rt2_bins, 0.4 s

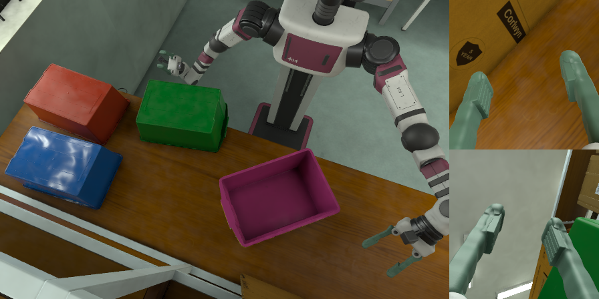R 190 -563 984, 45 -11 88, 89 11 -44, 40. L 677 341 1146, 63 -38 -68, -56 -83 -6, 70. Camera 819 -23 1953, -33 -15 -93, -36 93 -2

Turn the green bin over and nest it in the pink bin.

0 126 162 86 183 109 115 152 128 128 128 128 128 128 77
